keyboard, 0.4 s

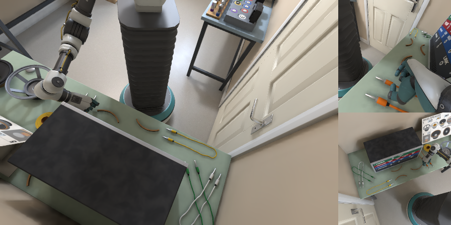R -323 811 453, 8 94 32, 96 0 -26, 13, tips 17 27 107, 17 66 108, 6 44 74, -10 40 66, -21 39 60. Base. Camera 1632, 11 88 46, 99 -12 0

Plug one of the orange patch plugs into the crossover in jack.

> d1 f19 w4
